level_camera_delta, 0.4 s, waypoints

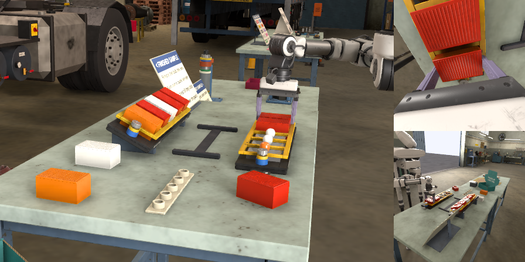R 258 370 1615, -2 100 0, -98 -2 22, 93. Base. Camera 427, 1 25 97, 100 -4 0

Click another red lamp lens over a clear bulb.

R499498501500501501512 B500500500
